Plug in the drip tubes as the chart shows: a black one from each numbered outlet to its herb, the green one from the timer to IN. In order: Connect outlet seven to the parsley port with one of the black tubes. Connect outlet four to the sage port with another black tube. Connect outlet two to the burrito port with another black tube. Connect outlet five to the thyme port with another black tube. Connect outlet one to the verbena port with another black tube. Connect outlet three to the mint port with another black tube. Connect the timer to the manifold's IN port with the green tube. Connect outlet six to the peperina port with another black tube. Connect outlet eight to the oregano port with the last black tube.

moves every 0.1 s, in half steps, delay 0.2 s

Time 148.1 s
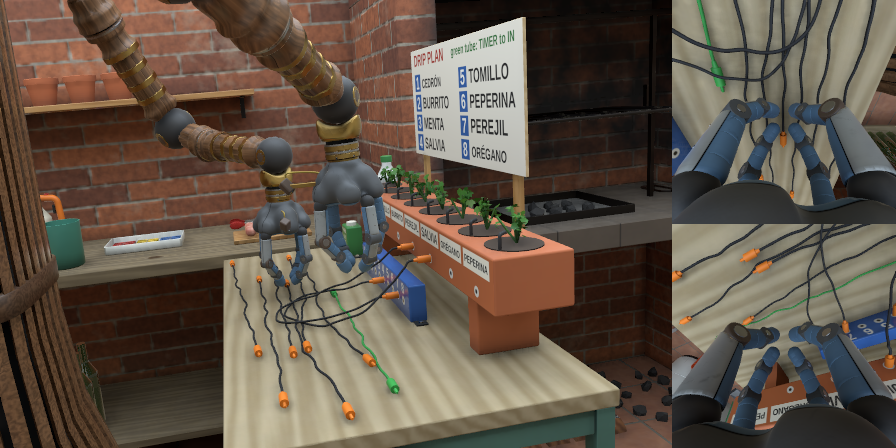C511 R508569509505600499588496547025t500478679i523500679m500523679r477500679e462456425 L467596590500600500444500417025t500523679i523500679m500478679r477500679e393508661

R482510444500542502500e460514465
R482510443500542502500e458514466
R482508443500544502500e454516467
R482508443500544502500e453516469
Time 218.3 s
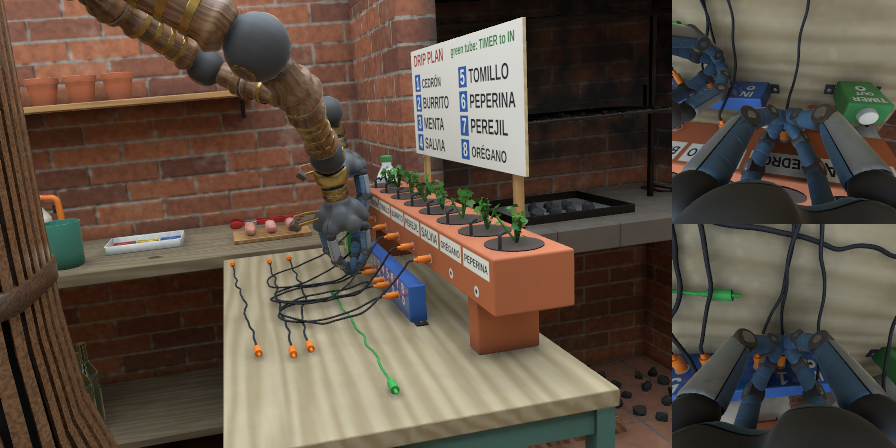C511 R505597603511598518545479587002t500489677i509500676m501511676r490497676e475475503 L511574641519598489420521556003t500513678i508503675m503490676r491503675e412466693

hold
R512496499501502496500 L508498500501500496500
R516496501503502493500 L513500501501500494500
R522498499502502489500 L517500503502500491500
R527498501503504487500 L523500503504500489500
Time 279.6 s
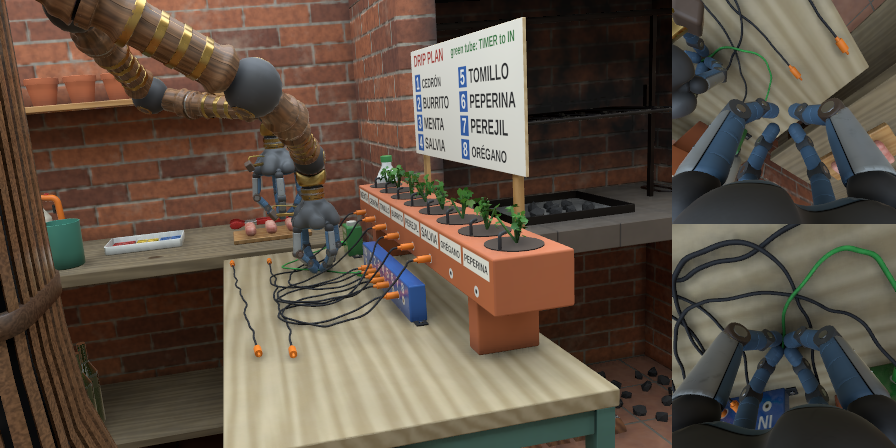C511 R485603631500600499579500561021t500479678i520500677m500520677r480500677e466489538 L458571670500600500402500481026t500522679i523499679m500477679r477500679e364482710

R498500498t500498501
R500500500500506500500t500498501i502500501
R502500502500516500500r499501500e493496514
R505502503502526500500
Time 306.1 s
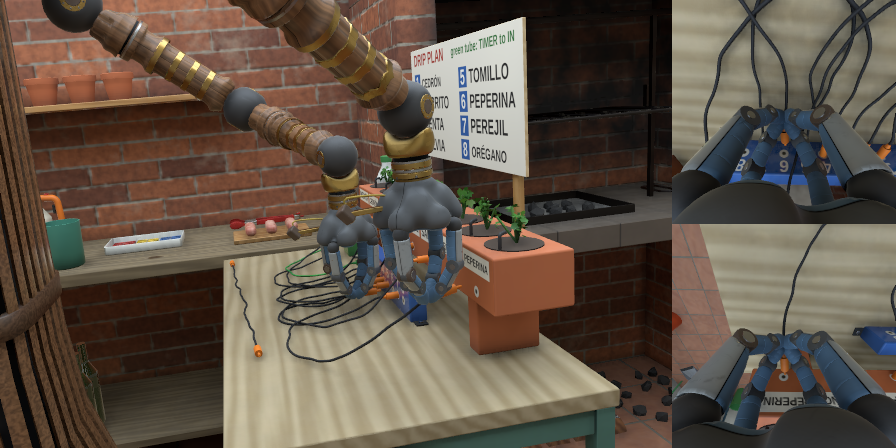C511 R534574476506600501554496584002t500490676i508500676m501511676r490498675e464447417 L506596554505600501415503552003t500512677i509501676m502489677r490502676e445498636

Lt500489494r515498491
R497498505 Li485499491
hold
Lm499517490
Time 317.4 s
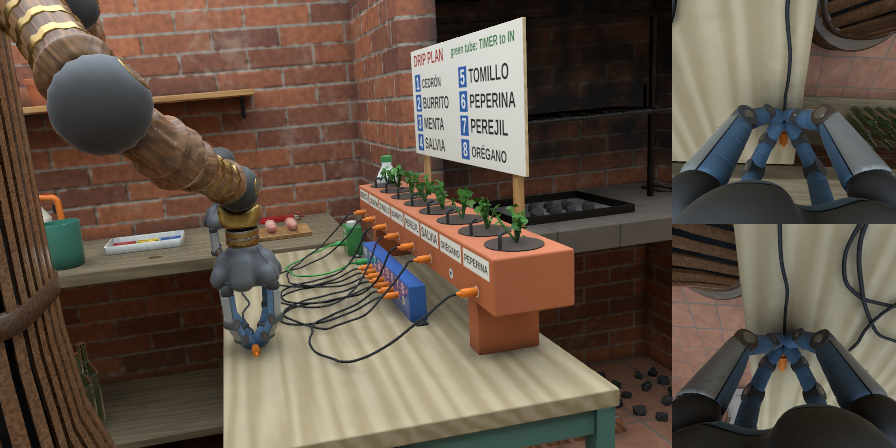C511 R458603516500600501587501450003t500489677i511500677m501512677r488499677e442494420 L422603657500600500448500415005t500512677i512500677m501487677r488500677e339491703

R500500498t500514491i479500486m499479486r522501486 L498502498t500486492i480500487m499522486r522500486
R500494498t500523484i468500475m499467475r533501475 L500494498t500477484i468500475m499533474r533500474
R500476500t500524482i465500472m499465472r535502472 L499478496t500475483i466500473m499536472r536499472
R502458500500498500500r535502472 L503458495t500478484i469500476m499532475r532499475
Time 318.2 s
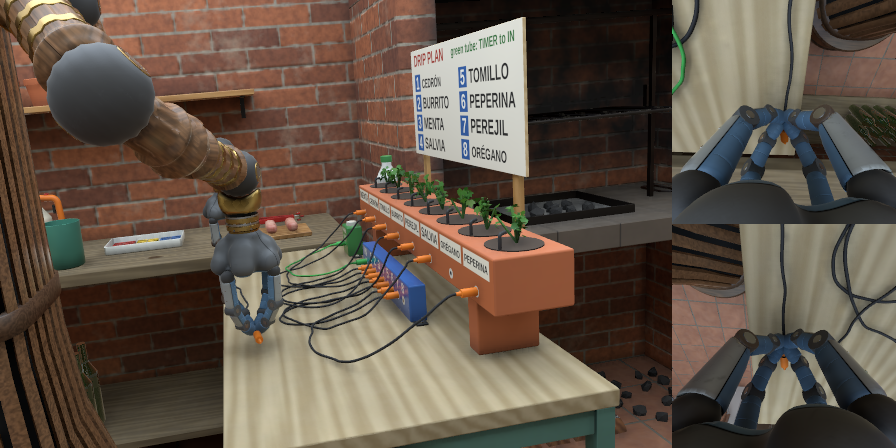C511 R460592516500600501588500452001t500490677i510500676m501510677r489498677e445488417 L425592655500600500446500416003t500511677i510501676m502489677r490501676e342487706

R532416495500480498500 L554420446502522498500t500480486i473499479m498529479r528499479
R531422493500474498500 L554428427502528498500t500478485i469499476m498532476r531499476
R530428489500470498500 L553436411502532498500t500475482i466499472m498535472r534499472
R532430487500466498500e529426490 L555442403502534498500i466499473
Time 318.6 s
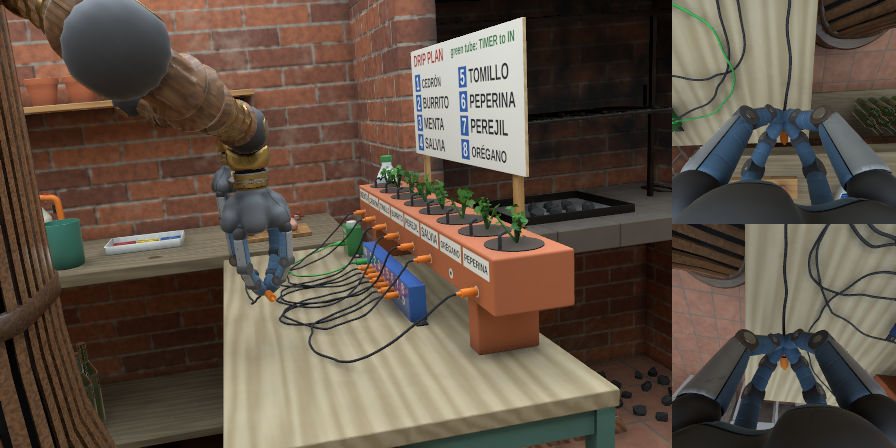C511 R468573515502600500593498464001t500490677i510500676m501511677r489498677e452475415 L436574645502600501435502424003t500511677i510501676m502489677r490501677e358484709

R532430485501466496500e524420489 L557444400500536498500
R530432486501466496500e518424488 L557446400499536496500t500480486i473499479m498529479r528499479
R530432486502466498500 L555446403499536496500t500486491i480499486m498522486r521499486e631492464
R530432486502464498500 L555446403499536496500i482499487m498520487r519499487e630486458
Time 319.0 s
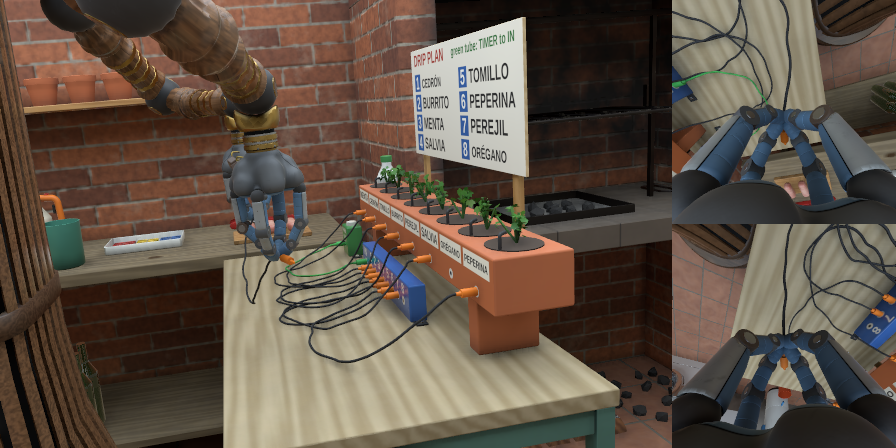C511 R475558513504600501599496489001t500490677i510500676m501511677r489498677e457458412 L449561625504600501417503444002t500511677i510501676m502489677r490501676e386484705

R529438484502464498500 L553452401499536496500t500489493i485499490m498516490r516498490e624486449
R527448484502464498500 L548460398499538496500t500488493i484500489m498518489r517498489e616488441
R521460483502462498500 L545472392499540494500t500489493i485500490m498517490r516498490e609490434
R516474478502462498500 L540486387499542494500t500490494i486500491m498516491r515498491e603492427
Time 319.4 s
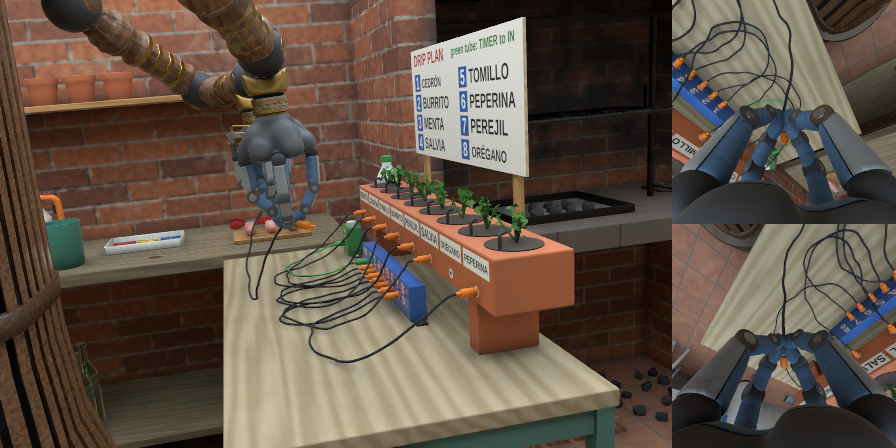C511 R482544510506600504598494516001t500490677i509500676m501511677r489498677e457443409 L462550603506600500405505469003t500511677i510500676m502488677r490502677e414481694

R516478478504460497500 L537492386497542495500t500487492i482500488m498520488r519498488e596492421
R516480478504460497500 L537492386497542495500t500484490i478500485m498524484r523498484e587490418
R516480478504460497500 L537492386497542495500t500481487i474500481m499527480r527498480e580488416
R516480478504460497500 L538494388495542497500t500478485i471500478m499531477r530498477e574486413
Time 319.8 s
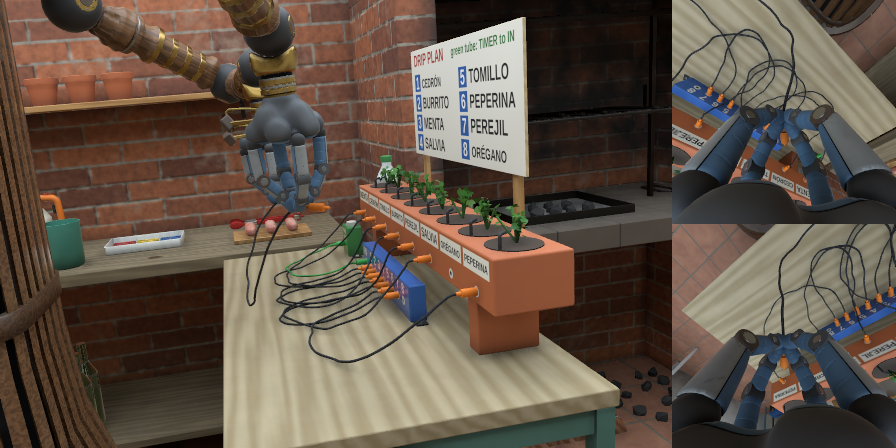C511 R487538505506600507589491545001t500490677i509500676m500511677r489498677e453434405 L471547577508600497400508501003t500512677i510500676m501489677r490502677e436479676

R516480480504460499500 L538494390495542497500t500476483i468500474m499534473r533498473e565484413
R519484482504460499500 L539496394495542495500t500475482i466500473m499535472r534498472e556484415
R530502488504466499500 L541518412495536495500e540494426
R544526495502474500500 L546544435495526497500e524508440
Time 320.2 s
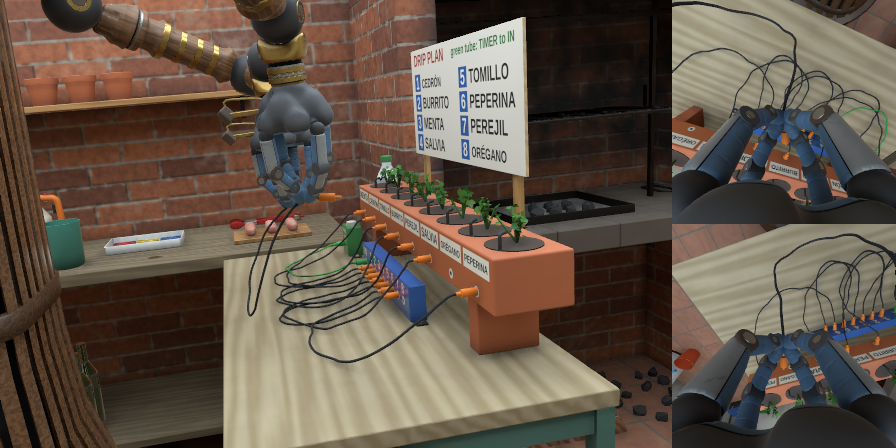C511 R491534500504599512571489570001t500490677i509500676m500511677r489498677e449428402 L480546552508599492406510533002t500511677i509500676m501489677r490502676e451475656

R562552503502482498500 L549574463495518497500e509524453
R574572511500490498500 L552596485497512496500e497534466
R579580514500492498500m500465472 L552606493497508496500e493540465
R577582515500492498500 L552608493497508496500e492540461
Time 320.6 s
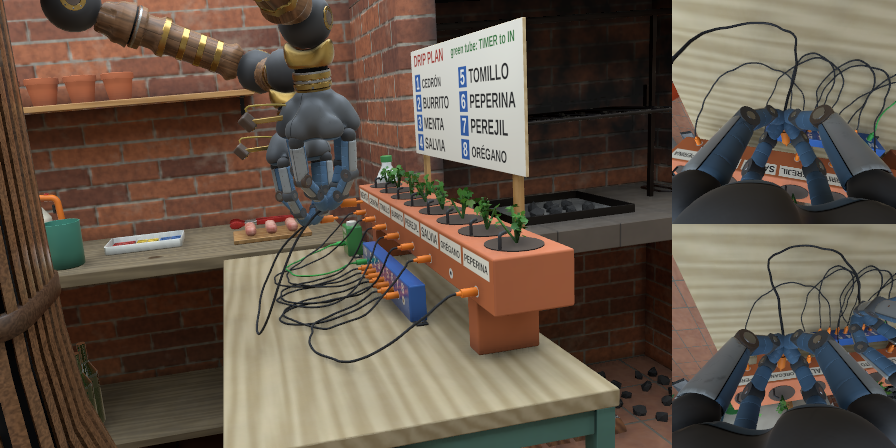C511 R503542499502599514557487581001t500490677i509500676m500511677r489498677e455435406 L490558538507599489414511550002t500511677i509500676m501489677r490502676e455479644

R572580511502494498500 L550604494497506496500e493538457
R566578511502496498500 L546598496497506496500e493534457
R553572509500496498500 L540586504e492532461
R541564510 L535572511e493526467
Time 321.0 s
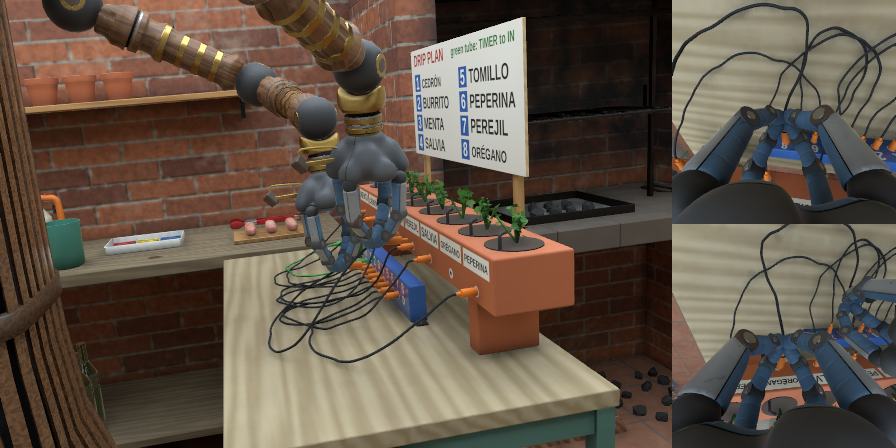C511 R520561502501599515552487584001t500490677i509500676m500511677r489498677e463448416 L502581535506599488417512555002t500511677i509500676m501489677r490502676e454487634

R526544509 L525548513
R513524505 L517526513
R503508504 L506512509
Lt500480486i473500479m499529479r528498479
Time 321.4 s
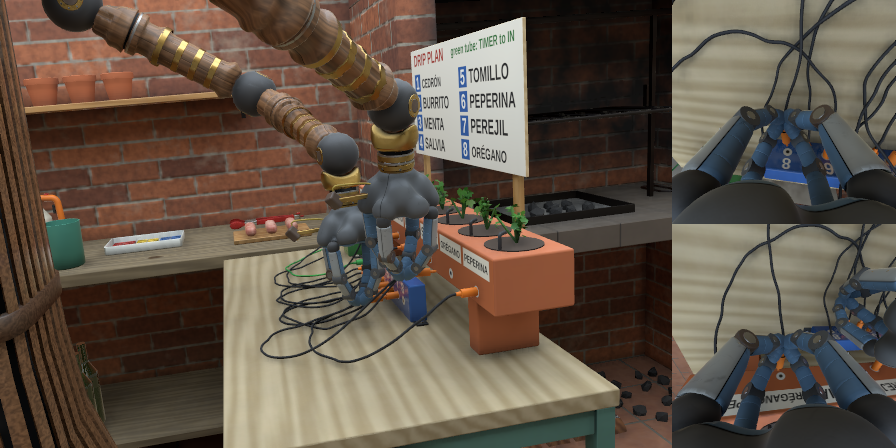C511 R529573503500599515550487585001t500490677i509500676m500511677r489498677e467455422 L509595535507599487418513556002t500511677i509500676m501489677r490502676e453490629

Lt500485491i480500486m499522486r521498486
R498498500 Lt500489494i486500491m499516491r515498491
hold
Lm499516490
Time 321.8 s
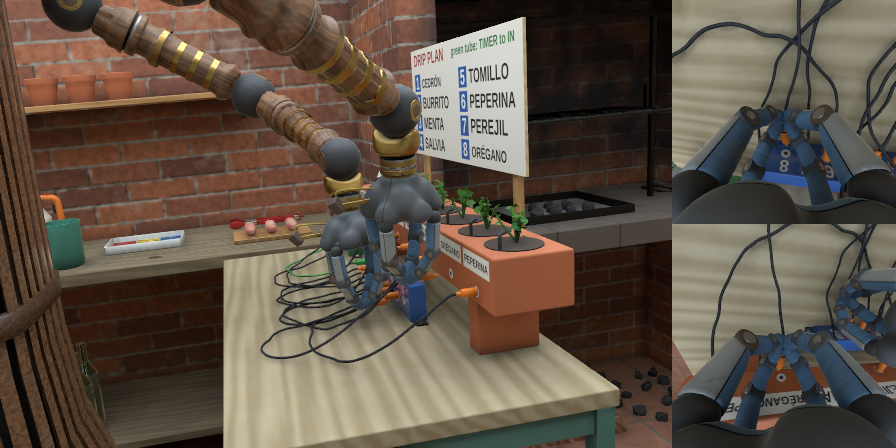C511 R529574503501599515551487585001t500490677i509500676m500511677r489498677e467456423 L510596536508599487418513555003t500512678i510500676m501489677r490502677e452491629

L499498504m499517490r516498490
R497496505 L499498506
hold
L496498503
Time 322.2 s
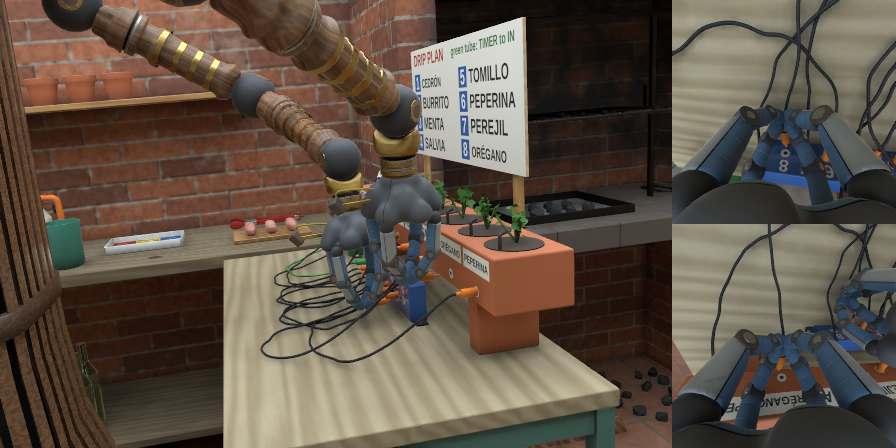C511 R529574503501599515551487585001t500490677i509500676m500511677r489498677e467456423 L510596536508599487418514555003t500512678i510500677m501489677r490502677e452491629

hold
hold
R501498504500500498500 L502498502500502500500
R505498505500498498500 L507498503500506500500
R510498508502496498500 L511498506500510500500
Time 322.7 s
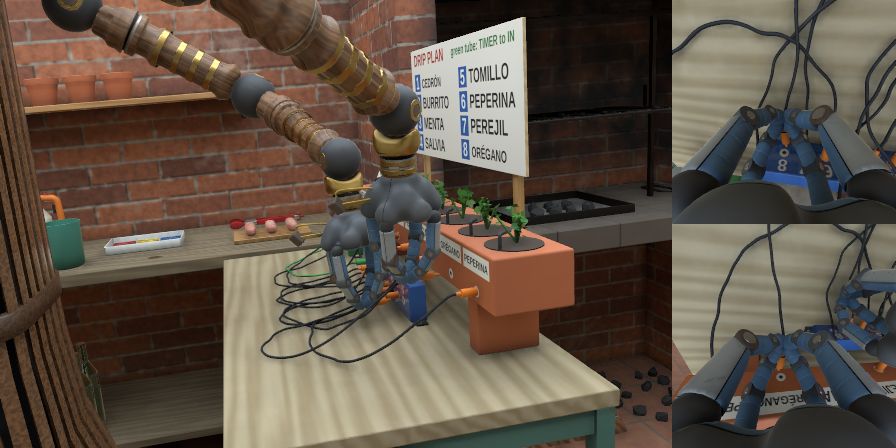C511 R529574504502599515551486585001t500490677i509500676m500511677r489498677e467456423 L510596537508599487418513555003t500512678i510500677m501489677r490502677e452491629

R512498510501496496500 L513498505500510500500
R512500510 L515498505500508500500
R512500508502498498500 L513500505500506498500
R509502504 L509502504
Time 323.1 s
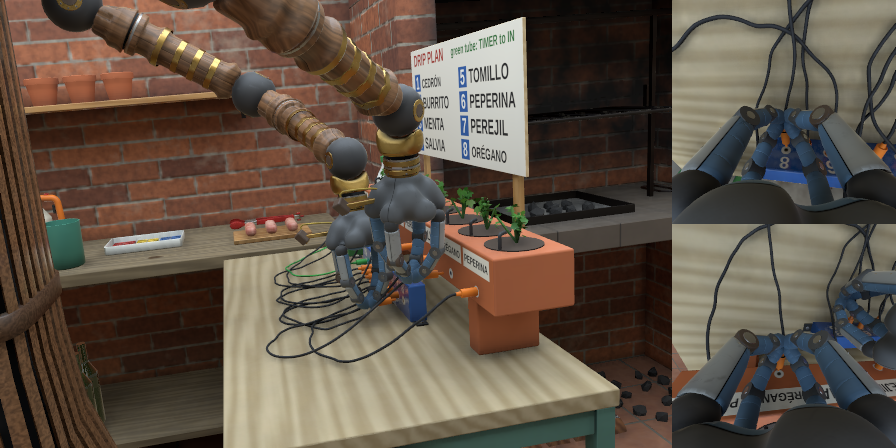C511 R532574505503599515548485586001t500490677i509500676m500511677r489498677e468457424 L513596537506599487422513561003t500512678i510500677m501489677r490502677e453490628

R507502503500500498500 L507502503
R507502503 L505502503
R507500503500502498500 L505502503501500496500
R506498501501502496500t500522484i470500476m500468475r532502475 L507498503502498491500
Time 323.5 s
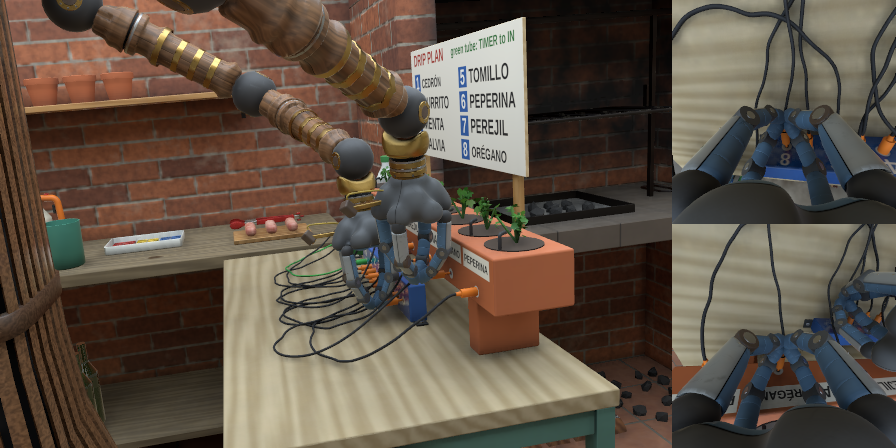C511 R535575506504599516548484587001t500490677i509500676m500511677r489498677e469458426 L516597538507599487423514562003t500512678i510500677m501489677r490502677e453490627

R508496498503502493500t500518488i475500482m500473481r526502481 L507494505502496489500t500488493
R510496498502504491500t500520486i472500478m500470477r530502478 L509494506501496487500t500485491i481500487m499520487r520498487
R513496501502504489500t500523484i469500475m500467474r533502474 L511496506501496487500t500482488i477499484m499524483r524498483e502496502
R511496502502502489500t500524482i467500473m500465472r534503472 L511498506500498490500t500480486i474499481m499528480r527498480e504494499
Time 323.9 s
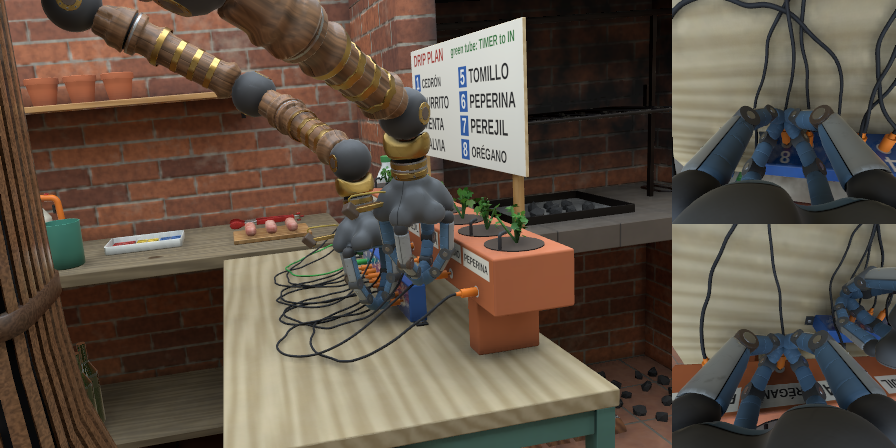C511 R536575505507598517548482586001t500490677i509500676m500511677r489497677e467458424 L517597538513598488423517561003t500512678i510501677m501489677r490502677e453490628

R511496502500502492500 L511496506501498494500t500477484i470499477m499531477r530497477e502498498
L510496508501498496500t500474482i467499474m499534473r533497474e502500498
Lt500473481i466499472m498535472r534497472
hold
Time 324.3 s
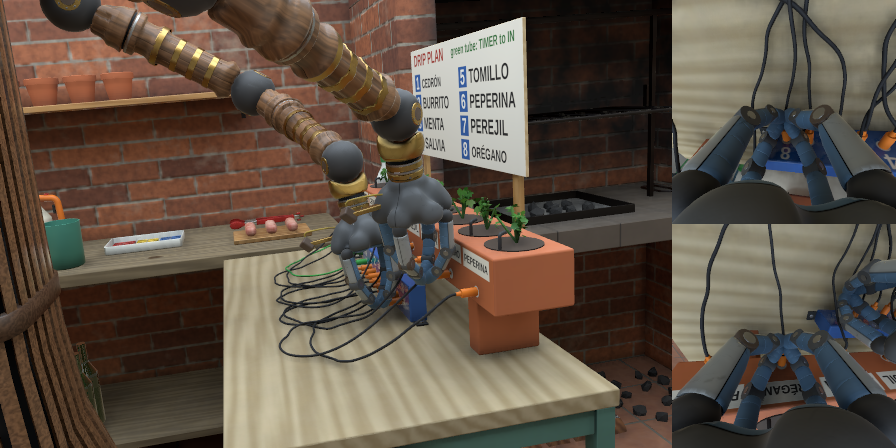C511 R537575505513598517549479585001t500489677i509500676m501510677r490497676e467459423 L518596538518598489423521561003t500512678i509501676m502490677r491503676e453490628

R509496502 Lr534497472
hold
hold
R511496504501502496500 L512498508499498496500
